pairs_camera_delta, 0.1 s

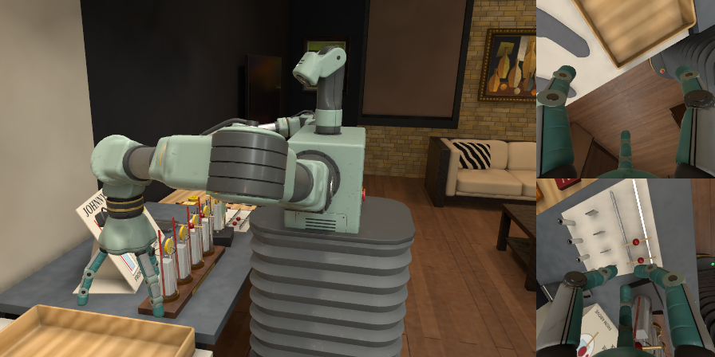R -141 35 1741, -13 87 47, 47 47 -74, 29, tips 0 -22 147, 20 11 147, -19 11 147. L -243 203 759, -1 96 26, 22 -25 94, 142, tips 0 82 147, 71 -41 147, -71 -41 147. Base. Camera 670, 1 -97 -26

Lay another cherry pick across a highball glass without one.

R: position x=+8 y=+58 z=+47 rotation rx=+0.1 ry=+0.0 rz=+0.3 grip=-1 thumb thumb_x=+0 thumb_y=+1 thumb_z=+0 index index_x=+0 index_y=+0 index_z=+0 middle middle_x=+0 middle_y=+1 middle_z=+0 | L: position x=+0 y=+0 z=+0 | base forward=+0 left=+0 turn_left=+0.0
